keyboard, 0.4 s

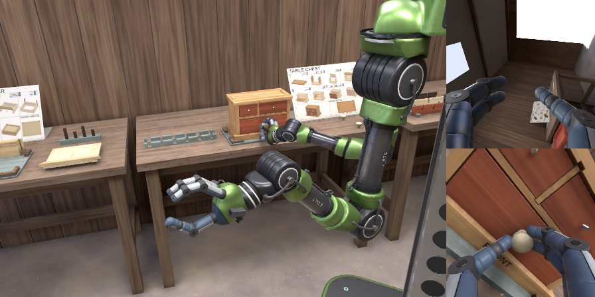R 169 614 1583, -22 0 98, 56 -82 12, 20, tips 0 -19 144, 12 16 145, -12 20 147. L -110 375 562, -86 -25 -44, -23 97 -11, 40, tips 0 29 145, 12 -28 147, -12 -28 147. Base. Camera 1489, -2 41 91, 100 5 0

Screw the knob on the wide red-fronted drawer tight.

R> z11 thumb 0 -11 2 index 0 10 2 middle 0 10 1
